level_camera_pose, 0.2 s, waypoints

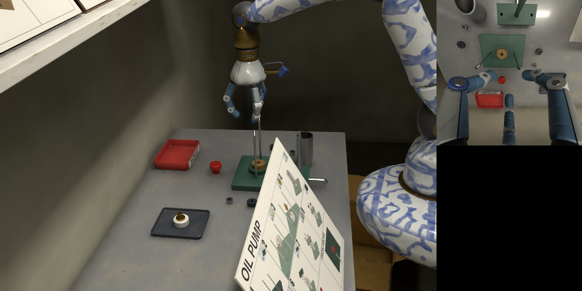R 45 509 1136, -1 100 -1, -67 -2 -75, 53, tips 0 -34 146, 29 17 147, -30 17 146. Base. Camera 721, -4 47 88, 100 8 0
R511627534499600499433498425053t500500500i500500500m500500500 B500500500

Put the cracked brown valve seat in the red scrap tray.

R516636539500600500434500425053
